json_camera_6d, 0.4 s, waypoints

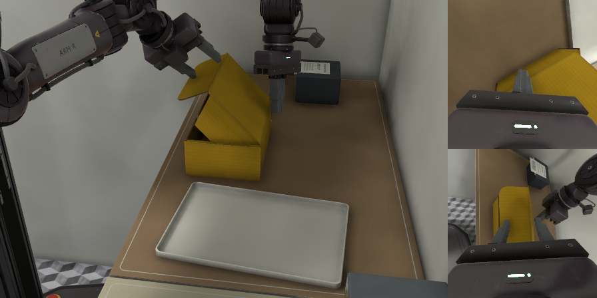R -42 -172 1073, 57 32 76, 80 -44 -41, 54. L 114 -90 1135, -1 97 23, -65 18 -74, 0. Base. Camera 593, -1 -86 -51
{"right": {"position": [-0.042, -0.172, 1.073], "rotation": [-0.205, -0.837, 0.508, 0.796, -0.445, -0.411], "gripper": 0.054}, "left": {"position": [0.114, -0.090, 1.135], "rotation": [0.764, 0.156, -0.627, -0.646, 0.175, -0.743], "gripper": 0.000}, "base": [0.000, 0.000, 0.000]}

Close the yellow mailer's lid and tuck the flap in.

{"right": {"position": [-0.038, -0.164, 1.077], "rotation": [-0.202, -0.836, 0.510, 0.795, -0.444, -0.413], "gripper": 0.054}, "left": {"position": [0.109, -0.071, 1.132], "rotation": [0.758, 0.160, -0.632, -0.652, 0.171, -0.739], "gripper": 0.000}, "base": [0.000, 0.000, 0.000]}
